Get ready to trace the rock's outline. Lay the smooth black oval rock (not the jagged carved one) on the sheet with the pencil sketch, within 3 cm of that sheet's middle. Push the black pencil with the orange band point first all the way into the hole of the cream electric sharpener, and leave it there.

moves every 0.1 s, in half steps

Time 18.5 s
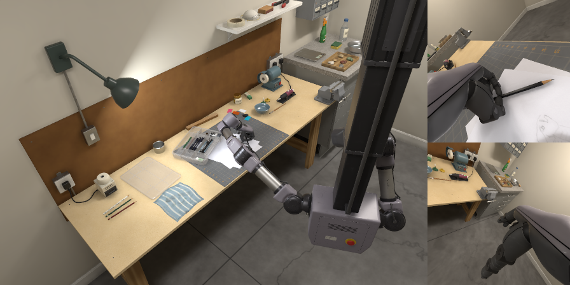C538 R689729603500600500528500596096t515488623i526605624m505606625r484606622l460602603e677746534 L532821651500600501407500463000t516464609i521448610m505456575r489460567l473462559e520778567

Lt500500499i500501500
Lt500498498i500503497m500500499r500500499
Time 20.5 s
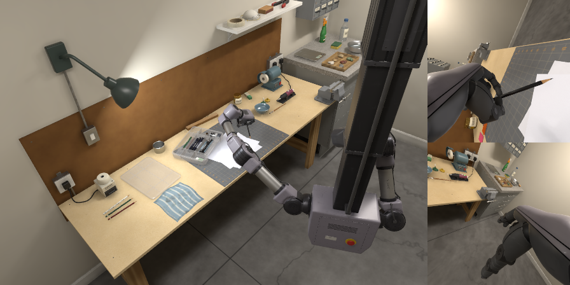C538 R689729603500600500528500596096t515488623i526605624m505606625r484606622l460602603e677746534 L532794660497592540407512466000t515463608i521449610m505455563r488457556l472460551e519770559

L502456525541500504500
L503456524541500504500
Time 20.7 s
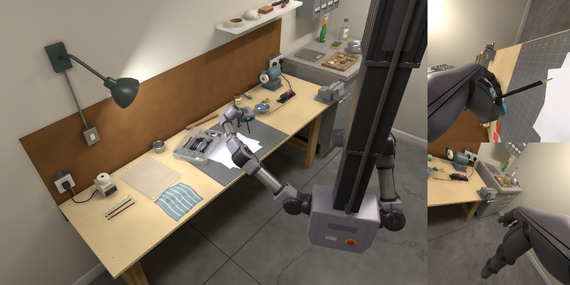C538 R689729604500600500528500596096t515488623i526605624m505606625r484606622l460602603e677746534 L532790663496585553407515468000t515463608i521449610m505455563r488457556l472460551e517770556

L502456525541502504500
L502458525540502503500
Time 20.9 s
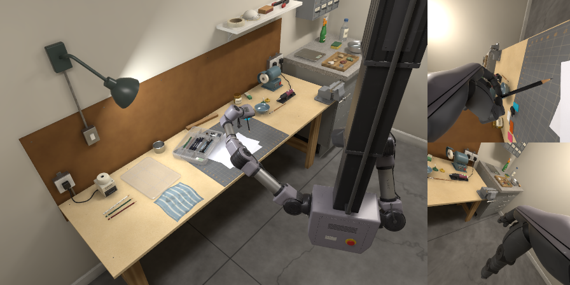C538 R689729603500600500528500596096t515488623i526605624m505606625r484606622l460602603e677746534 L533783667495574568406519472000t515463608i521449610m505455563r488457556l472460551e515770554

L502458528540500503500
L503460527540500503500
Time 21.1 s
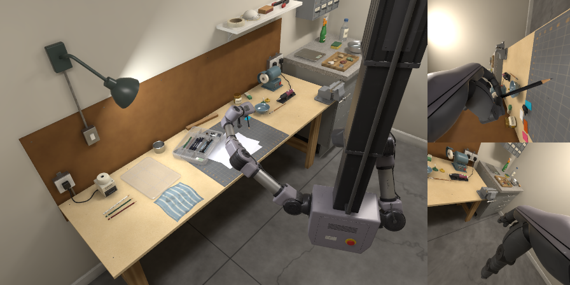C538 R689729603500600500528500596096t515488623i526605624m505606625r484606622l460602603e677746534 L533778671494563577406522474000t515463608i521449610m505455563r488457556l472460551e514771552

L503458527540502503500
L503458527540502503500
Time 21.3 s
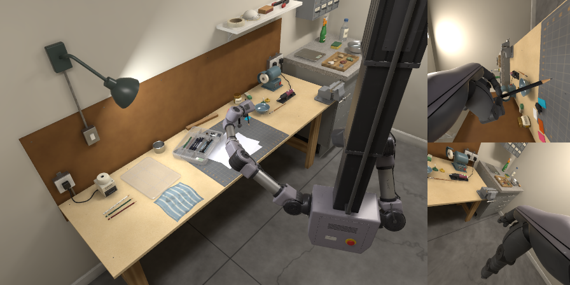C538 R689729603500600500528500596096t515488623i526605624m505606625r484606622l460602603e677746534 L533773674494551586405525479000t515463608i521449610m505455563r488457556l472460551e513771551

L502460528540502503500
L502458528541502504500
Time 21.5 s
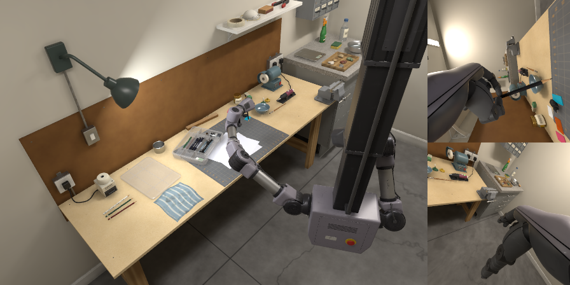C538 R689729603500600500528500596096t515488623i526605624m505606625r484606622l460602603e677746534 L534769677494538592405527483000t515463608i521449610m505455563r488457556l472460551e513772551

L502460528541500504500
L502460528541500504500
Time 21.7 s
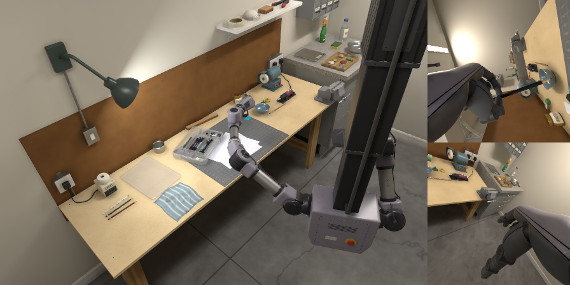C538 R689729603500600500528500596096t515488623i526605624m505606625r484606622l460602603e677746534 L534765679494528596405527486000t515463608i521449610m505455563r488457556l472460551e513771552

L501466527537500503500
L500468524531500503500
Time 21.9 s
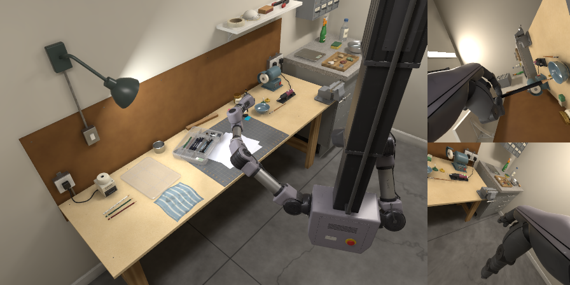C538 R689729603500600500528500596096t515488623i526605624m505606625r484606622l460602603e677746533 L534760683494512599404528491000t515463608i521449610m505455563r488457556l472460551e515770553

L498476517523498501500
L498484511516498500500
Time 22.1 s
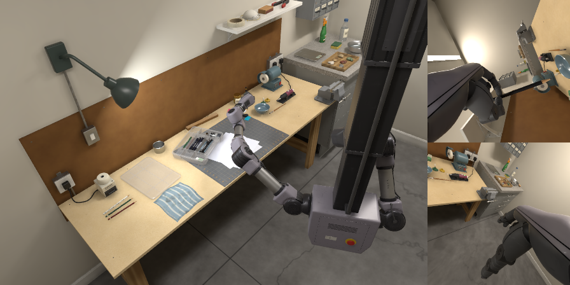C538 R689729604500600500528500596096t515488623i526605624m505606625r484606622l460602603e677746533 L534758685494506600404528492000t515463608i521449610m505455563r488457556l472460551e517768554

L499492504507500501500
hold
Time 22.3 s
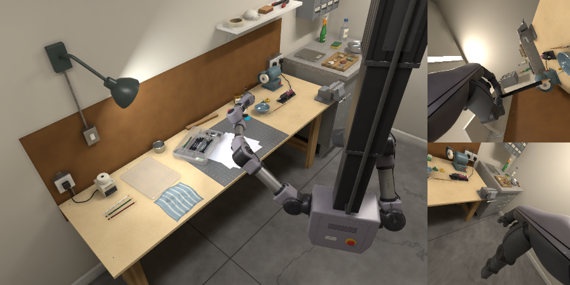C538 R689729603500600500528500596096t515488623i526605624m505606625r484606622l460602603e677746534 L534757685494503600404528493000t515463608i521449610m505455563r488457556l472460551e518768555

hold
hold
B500502503
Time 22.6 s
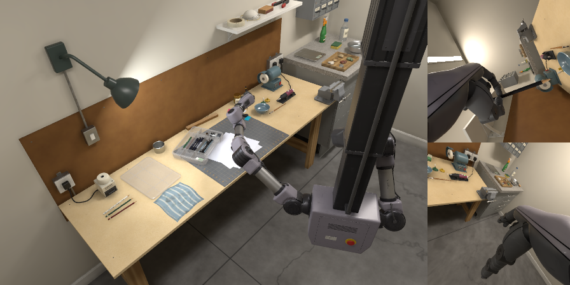C538 R689729604500600500528500596096t515488623i526605624m505606625r484606622l460602603e677746534 L534757685494503600404528493000t515463608i521449610m505455563r488457556l472460551e518768555

B500508510
B499516521
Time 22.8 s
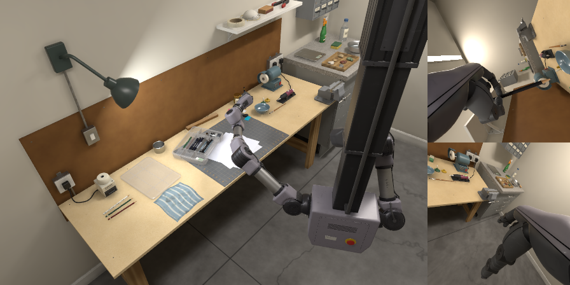C538 R686729605500600500527500596096t515488623i526605624m505606625r484606622l460602603e675746534 L529757684492503600404528491000t515463608i521449610m505455563r488457556l472460551e516768554

L494498500 B498525533
B497534544
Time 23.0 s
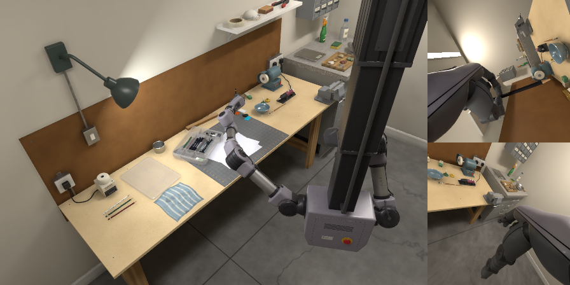C538 R674729609500600500521500598096t515488623i526605624m505606625r484606622l460602603e669746538 L512757679486503599405528486000t515463608i521449610m505455563r488457556l472460551e508768550

B497542554
B496547562
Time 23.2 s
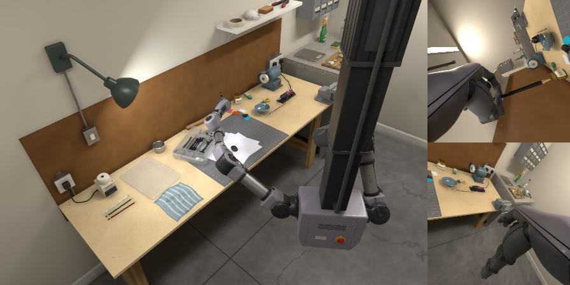C538 R654729615500600500513500599096t515488623i526605624m505606625r484606622l460602603e657746542 L488757671478503598406528478000t515463608i521449610m505455563r488457556l472460551e496768543

B495553570
B494556574
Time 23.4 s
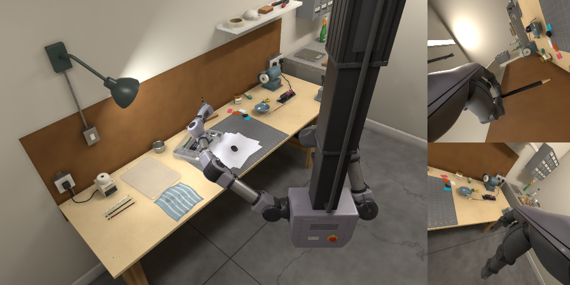C538 R630729619500600500503500600096t515488623i526605624m505606625r484606622l460602603e641746547 L459757658468503595409528469000t515463608i521449610m505455563r488457556l472460551e481768531

Lt502491496i499510492 B493561579
B493563582
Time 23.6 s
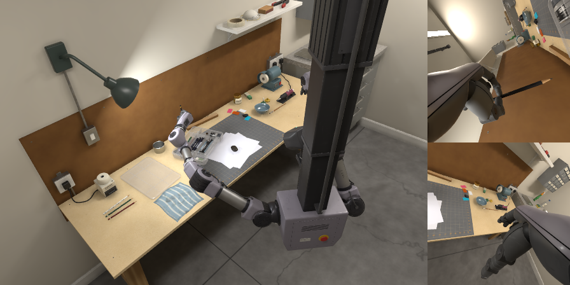C538 R602729621500600500491500600096t515488623i526605624m505606625r484606622l460602603e621746551 L427757639457503590413528458000t515463608i521449610m505455563r488457556l472460551e464768516

B493561581
B493560580
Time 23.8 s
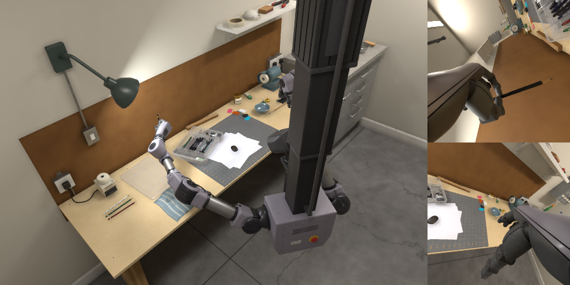C538 R573729619500600500479500598096t515488623i526605624m505606625r484606622l460602603e601746552 L397756617447503585419528449000t515463608i521449610m505455563r488457556l472460551e449768499

B493558577
B494555573
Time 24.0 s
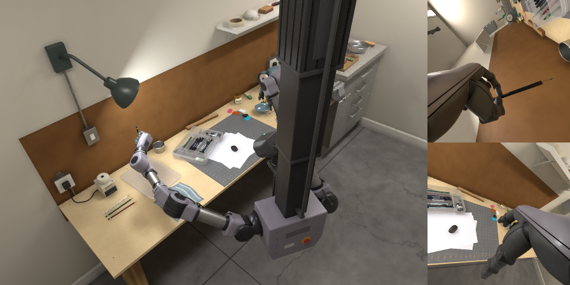C538 R547729614500600500468500595096t515488623i526605624m505606625r484606622l460602603e582746551 L373757592438503578425528440000t515463608i521449610m505455563r488457556l472460551e437768481

B495549565
B496543556
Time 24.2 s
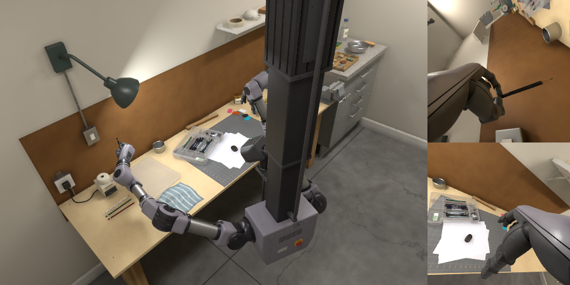C538 R525729608500600500459500591096t515488623i526605624m505606625r484606622l460602603e565746548 L354756569431503572431528433000t515463608i521449610m505455563r488457556l472460551e428768464

B497537548
B498529538
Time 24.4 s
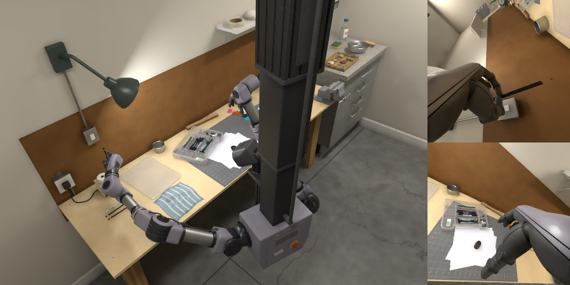C538 R511729602500600500454500589096t515488623i526605624m505606625r484606622l460602603e553746545 L342757552426503567436528428000t515463608i521449610m505455563r488457556l472460551e422768451

B499521528
B499512516
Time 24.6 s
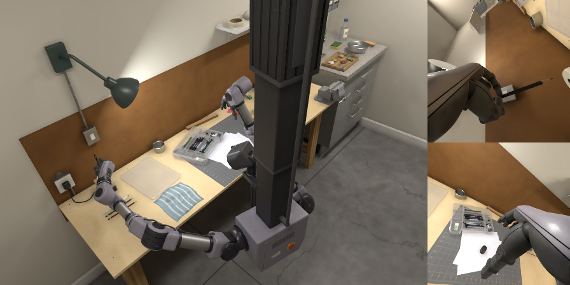C538 R502729599500600500450500587096t515488623i526605624m505606625r484606622l460602603e546746542 L336756543424503565439528426000t515463608i521449610m505455563r488457556l472460551e419768443

hold
hold
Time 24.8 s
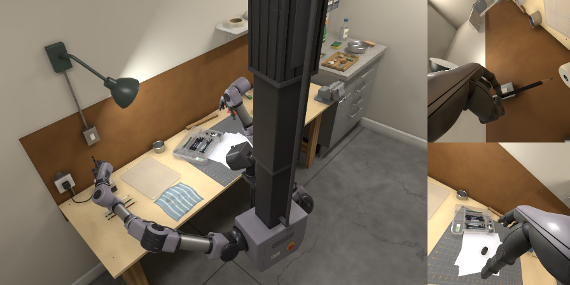C538 R502729598500600500450500587096t515488623i526605624m505606625r484606622l460602603e544746542 L335757541423503564439528426000t515463608i521449610m505455563r488457556l472460551e419768440

hold
hold
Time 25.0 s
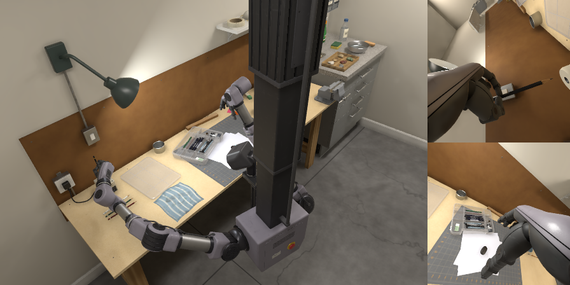C538 R502729599500600500450500587096t515488623i526605624m505606625r484606622l460602603e544746542 L336757542423503564439528426000t515463608i521449610m505455563r488457556l472460551e419768441

hold
hold
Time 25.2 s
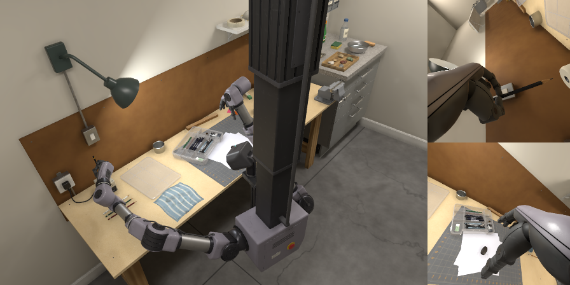C538 R502729599500600500450500587096t515488623i526605624m505606625r484606622l460602603e544746542 L336757542423503564439528426000t515463608i521449610m505455563r488457556l472460551e419768441

hold
hold
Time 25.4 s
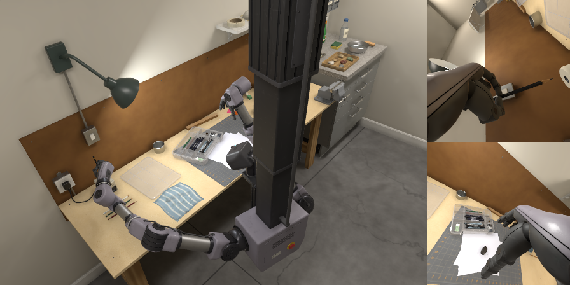C538 R502729599500600500450500587096t515488623i526605624m505606625r484606622l460602603e544746542 L336757542423503564439528426000t515463608i521449610m505455563r488457556l472460551e419768441

L496502507
L490502515
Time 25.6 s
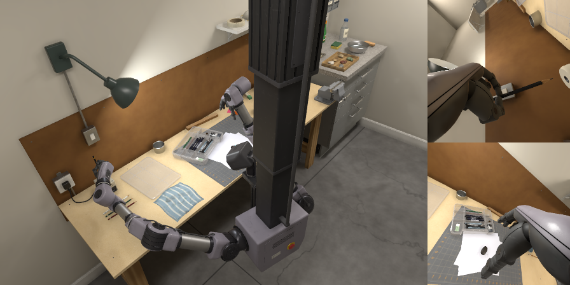C538 R502729599500600500450500587096t515488623i526605624m505606625r484606622l460602603e544746542 L335757543423503564439528426000t515463608i521449610m505455563r488457556l472460551e419768442

L482506530497502500500
L475510544496502502500
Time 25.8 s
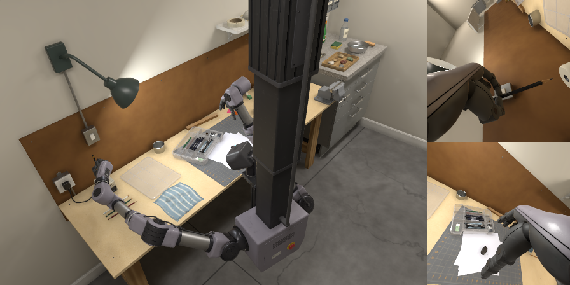C538 R502729599500600500450500587096t515488623i526605624m505606625r484606622l460602603e544746542 L333758546424504565438527426000t515463608i521449610m505455563r488457556l472460551e419767446

L470512556495502503500
L468512562495502503500
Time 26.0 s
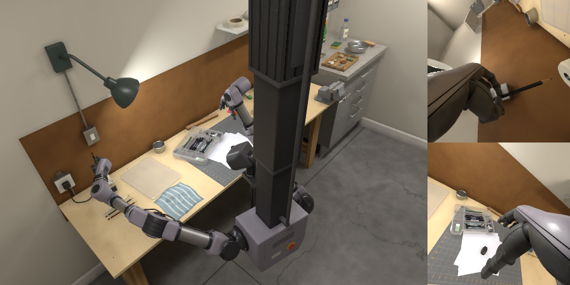C538 R502729599500600500450500587096t515488623i526605624m505606625r484606622l460602603e544746542 L330759551424504565438525426000t515463608i521449610m505455563r488457556l472460551e418767455

L469516561494502500500
L475518550496500502500
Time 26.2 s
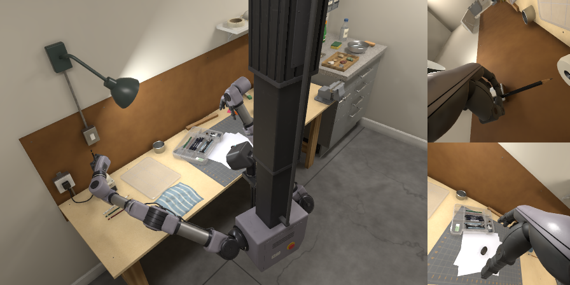C538 R502729599500600500450500587096t515488623i526605624m505606625r484606622l460602603e544746542 L326761559425506566437523426000t515463608i521449610m505455563r488457556l472460551e416770466

L484518534
L490518521499500502500
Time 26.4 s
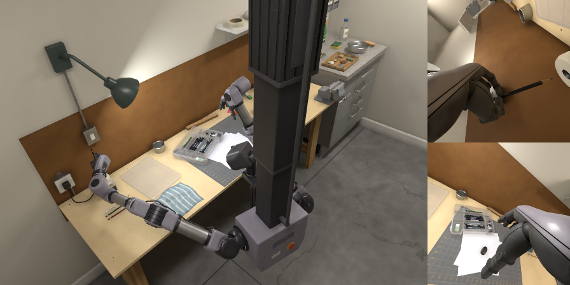C538 R502729599500600500450500587096t515488623i526605624m505606625r484606622l460602603e544746542 L325763562425505565437522426000t515463608i521449610m505455563r488457556l472460551e416773473

L493514508
L497510503
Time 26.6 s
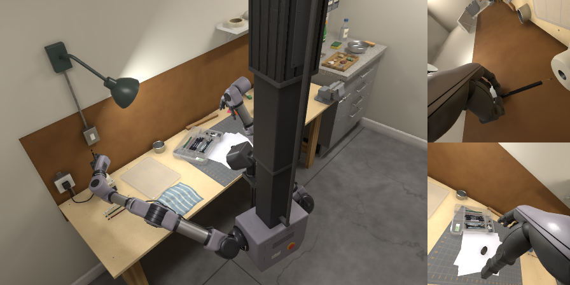C538 R502729599500600500450500587096t515488623i526605624m505606625r484606622l460602603e544746542 L325764562425505566437522426000t515463608i521449610m505455563r488457556l472460551e415775474

hold
hold
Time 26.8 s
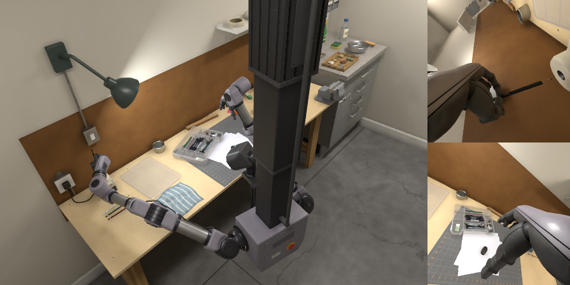C538 R502729599500600500450500587096t515488623i526605624m505606625r484606622l460602603e544746542 L325764562425505566437522426000t515463608i521449610m505455563r488457556l472460551e415775474

hold
L500502497
L501506496
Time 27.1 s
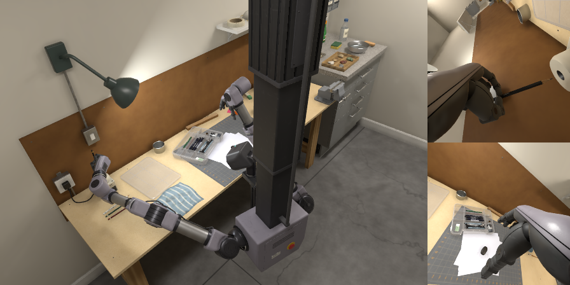C538 R502729599500600500450500587096t515488623i526605624m505606625r484606622l460602603e544746542 L325765562425505566437522426000t515463608i521449610m505455563r488457556l472460551e415775474

L503510497
L501510498
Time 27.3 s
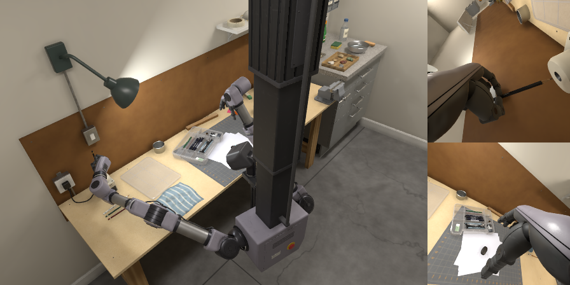C538 R502729599500600500450500587096t515488623i526605624m505606625r484606622l460602603e544746542 L325766562425505566437522426000t515463608i521449610m505455563r488457556l472460551e415774473

L500512500
L500512500
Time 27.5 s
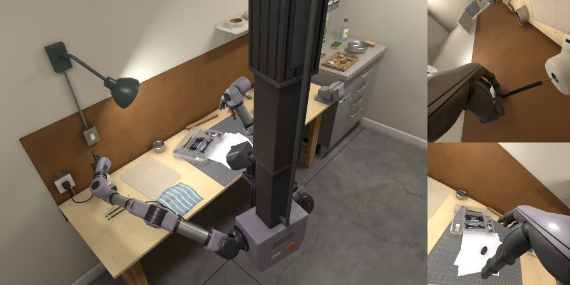C538 R502729599500600500450500587096t515488623i526605624m505606625r484606622l460602603e544746542 L325767562425505566437522426000t515463608i521449610m505455563r488457556l472460551e415774473

L500512500
L500512500
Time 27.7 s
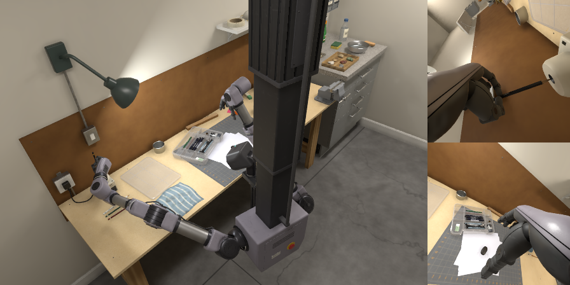C538 R502729599500600500450500587096t515488623i526605624m505606625r484606622l460602603e544746542 L325768562425505566437522426000t515463608i521449610m505455563r488457556l472460551e415774472

L498510499
L500510500
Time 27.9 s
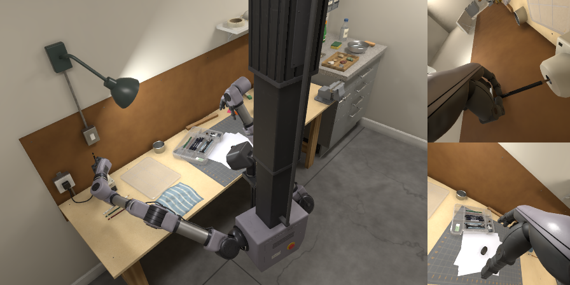C538 R502729599500600500450500587096t515488623i526605624m505606625r484606622l460602603e544746542 L325769562425505565437522426000t515463608i521449610m505455563r488457556l472460551e415774472

L500512500
L500512500
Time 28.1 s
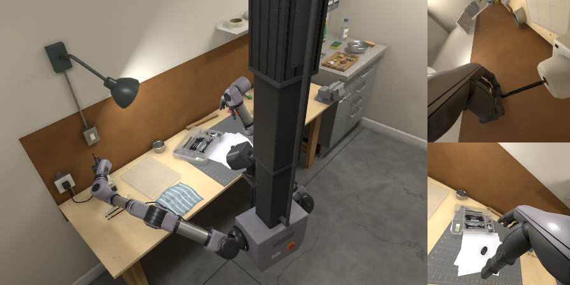C538 R502729599500600500450500587096t515488623i526605624m505606625r484606622l460602603e544746542 L325771562425505565437522426000t515463608i521449610m505455563r488457556l472460551e415774472

L500512500
L500510500
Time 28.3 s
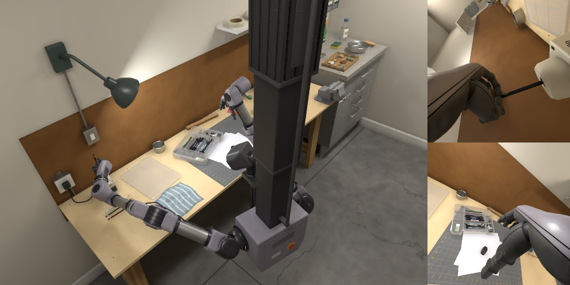C538 R502729599500600500450500587096t515488623i526605624m505606625r484606622l460602603e544746542 L325772562425505566437522426000t515463608i521449610m505455563r488457556l472460551e415774471

L500510500
L500512500
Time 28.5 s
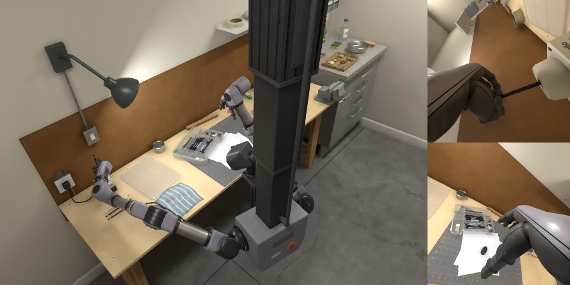C538 R502729599500600500450500587096t515488623i526605624m505606625r484606622l460602603e544746542 L325773562425505566437522426000t515463608i521449610m505455563r488457556l472460551e415774471

L502512501
L502510501
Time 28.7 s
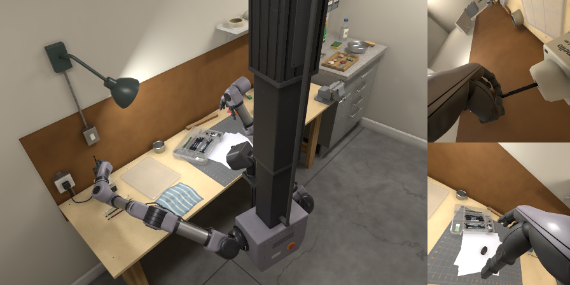C538 R502729599500600500450500587096t515488623i526605624m505606625r484606622l460602603e544746542 L325774562425505565437522426000t515463608i521449610m505455563r488457556l472460551e415774471

L500510500
L500512500
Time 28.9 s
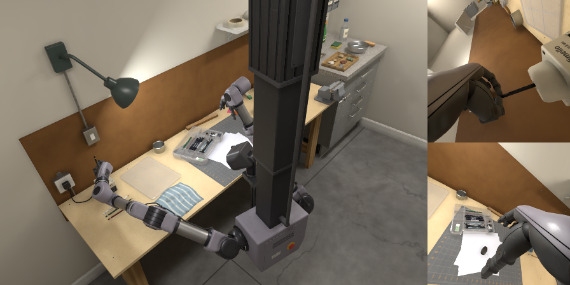C538 R502729599500600500450500587096t515488623i526605624m505606625r484606622l460602603e544746542 L325775562425505565437522426000t515463608i521449610m505455563r488457556l472460551e415774471

L500512500
L500500500
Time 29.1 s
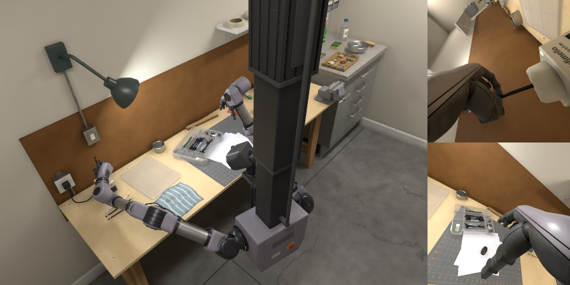C538 R502729599500600500450500587096t515488623i526605624m505606625r484606622l460602603e544746542 L325776562425505566437522426000t515463608i521449610m505455563r488457556l472460551e415774471

Lt503492497
hold
